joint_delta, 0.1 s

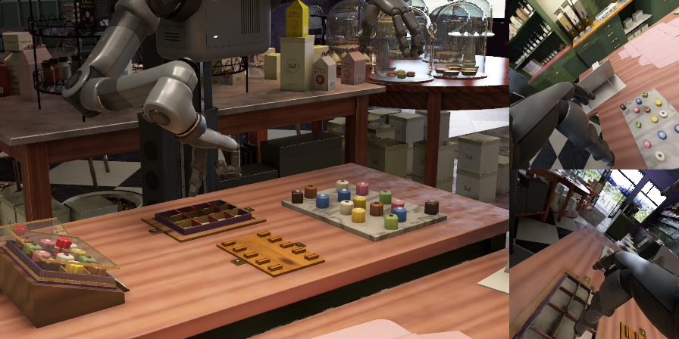R joints -2 44 10 102 88 -95 -71, 435 -363 75, -2 11 -99, 17 98 10, 71, tips 16 -13 122, 29 105 124, 6 44 76, -13 40 67. L joints 90 41 -65 84 -117 82 -117, 605 -33 328, 0 0 -100, -100 0 0, 96, tips 17 13 122, 29 -106 123, 6 -107 125, -18 -107 121. Torso joints 752. Camera 1509 -1359 506, -67 69 -27, 72 70 -1

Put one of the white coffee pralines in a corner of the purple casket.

R513497490495493506510484t500513502i499490501m500501499r500500500 L500500500499500500499500
